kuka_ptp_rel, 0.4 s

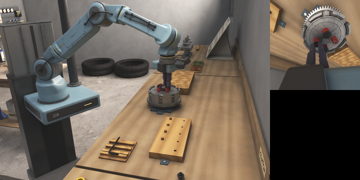R joints -35 47 -17 66 -10 80 90, 626 285 113, 0 0 -100, -100 8 0, 8. Torso joints 482. Base. Camera 1305 -438 460, -73 59 -35, 64 77 -5

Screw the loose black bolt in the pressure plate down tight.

PTP_REL {A1 -6.14, A2 1.57, A3 -13.03, A4 1.14, A5 9.75, A6 1.95, A7 41.65}
GRIP(0.0)
